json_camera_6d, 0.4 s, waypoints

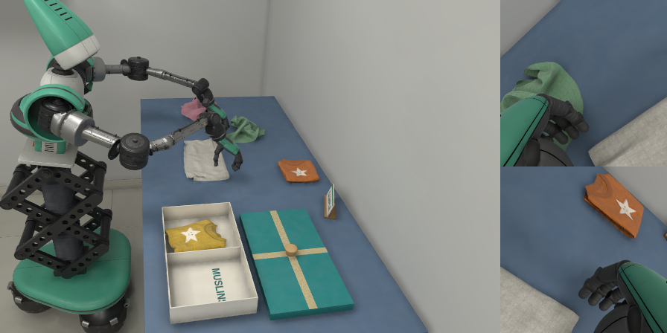R -100 -9 1782, -24 85 48, 95 11 29, 57, tips 15 11 124, 21 83 125, 4 82 125, -12 83 122, -28 85 109. L -161 -160 2026, -25 85 47, -95 -12 -30, 56, tips 15 -12 124, 21 -83 125, 4 -83 125, -12 -83 122, -27 -85 109. Base. Camera 990, 7 -85 -52
{"right": {"position": [-0.100, -0.009, 1.782], "rotation": [-0.198, -0.523, 0.829, 0.950, 0.106, 0.294], "gripper": 0.057, "thumb": [0.015, 0.011, 0.124], "index": [0.021, 0.083, 0.125], "middle": [0.004, 0.082, 0.125], "ring": [-0.012, 0.083, 0.122], "little": [-0.028, 0.085, 0.109]}, "left": {"position": [-0.161, -0.160, 2.026], "rotation": [0.196, 0.521, -0.831, -0.948, -0.116, -0.296], "gripper": 0.056, "thumb": [0.015, -0.012, 0.124], "index": [0.021, -0.083, 0.125], "middle": [0.004, -0.083, 0.125], "ring": [-0.012, -0.083, 0.122], "little": [-0.027, -0.085, 0.109]}, "base": [0.000, 0.000, 0.000]}

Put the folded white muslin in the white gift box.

{"right": {"position": [-0.160, -0.088, 1.730], "rotation": [-0.598, -0.448, 0.665, 0.783, -0.152, 0.603], "gripper": 0.057, "thumb": [0.015, 0.011, 0.124], "index": [0.021, 0.083, 0.125], "middle": [0.004, 0.083, 0.125], "ring": [-0.012, 0.084, 0.122], "little": [-0.027, 0.085, 0.109]}, "left": {"position": [-0.188, -0.230, 1.964], "rotation": [-0.249, 0.485, -0.838, -0.947, -0.303, 0.105], "gripper": 0.057, "thumb": [0.015, -0.011, 0.124], "index": [0.021, -0.083, 0.125], "middle": [0.004, -0.083, 0.125], "ring": [-0.012, -0.083, 0.122], "little": [-0.027, -0.086, 0.109]}, "base": [0.000, 0.000, 0.000]}
